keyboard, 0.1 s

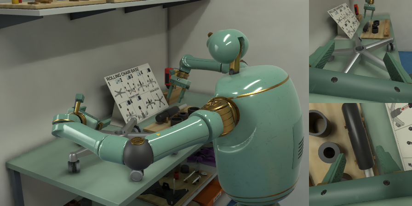R 97 620 2004, -36 91 -19, -76 -17 63, 63. L -227 472 1327, 33 16 93, 86 34 -37, 100. Base. Camera 750, -1 31 95, 100 2 0

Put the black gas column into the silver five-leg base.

R> d3 f1 w7 q2
